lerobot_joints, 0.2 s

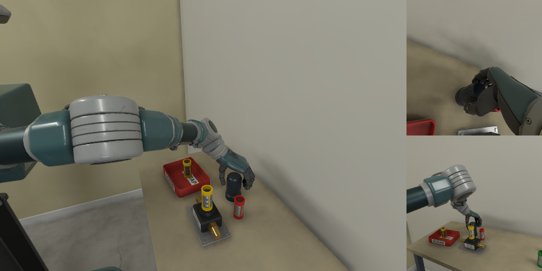R joints 104 21 -125 80 -112 54 -94, 685 -73 64, 0 -1 -100, 97 -22 0, 57, tips 15 11 125, 21 83 126, 4 83 126, -13 84 122, -27 85 109. Torso joints 687. Base. Camera 455 -589 535, 21 86 -46, 97 -24 -1
{"j1.pos": 104.1, "j2.pos": 21.3, "j3.pos": -124.9, "j4.pos": 80.2, "j5.pos": -112.2, "j6.pos": 53.9, "j7.pos": -94.5, "grip.pos": 59, "thumb_x.pos": 15.4, "thumb_y.pos": 11.1, "thumb_z.pos": 124.8, "index_x.pos": 21.4, "index_y.pos": 83.3, "index_z.pos": 125.8, "middle_x.pos": 4.2, "middle_y.pos": 82.7, "middle_z.pos": 125.6, "ring_x.pos": -12.9, "ring_y.pos": 84.0, "ring_z.pos": 122.0, "little_x.pos": -27.3, "little_y.pos": 85.2, "little_z.pos": 109.3, "t1.pos": 686.8, "forward.pos": 0.0, "left.pos": 0.0, "turn_left.pos": 0.0}

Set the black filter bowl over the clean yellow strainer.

{"j1.pos": 104.1, "j2.pos": 21.3, "j3.pos": -124.9, "j4.pos": 80.2, "j5.pos": -112.2, "j6.pos": 53.9, "j7.pos": -94.5, "grip.pos": 51, "thumb_x.pos": 15.4, "thumb_y.pos": 15.1, "thumb_z.pos": 124.8, "index_x.pos": 21.4, "index_y.pos": 79.3, "index_z.pos": 125.8, "middle_x.pos": 4.2, "middle_y.pos": 77.7, "middle_z.pos": 125.6, "ring_x.pos": -12.9, "ring_y.pos": 79.0, "ring_z.pos": 122.0, "little_x.pos": -27.3, "little_y.pos": 81.2, "little_z.pos": 109.3, "t1.pos": 686.8, "forward.pos": 0.0, "left.pos": 0.0, "turn_left.pos": 0.0}
